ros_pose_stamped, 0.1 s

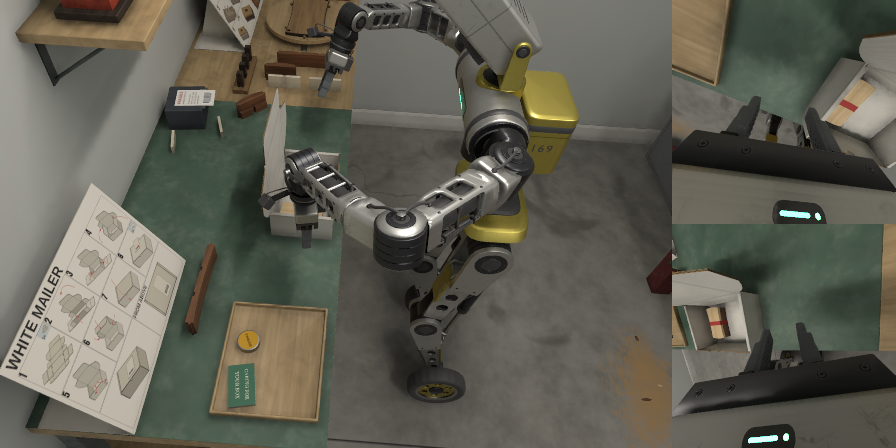R 436 -246 182, 34 32 -89, 8 -95 -31, 34. L 439 217 129, 0 0 -100, 21 -98 0, 63. Base. Camera 352 977 1082, 1 -64 -77, -100 -6 4
right_pose: {position: {x: 0.4357, y: -0.2456, z: 0.1816}, orientation: {x: -0.971, y: -0.015, z: -0.175, w: 0.160}}
right_gripper: {position: 0.0336}
left_pose: {position: {x: 0.4389, y: 0.2168, z: 0.1291}, orientation: {x: 0.995, y: 0.104, z: 0.001, w: 0.000}}
left_gripper: {position: 0.0633}
base: {forward: 0.0000, left: 0.0000, turn_left: 0.000}

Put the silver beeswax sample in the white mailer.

right_pose: {position: {x: 0.4361, y: -0.2456, z: 0.1811}, orientation: {x: -0.971, y: -0.014, z: -0.175, w: 0.160}}
left_pose: {position: {x: 0.4578, y: 0.2628, z: 0.1211}, orientation: {x: 0.986, y: 0.164, z: 0.001, w: 0.000}}
base: {forward: -0.0001, left: 0.0000, turn_left: 0.000}
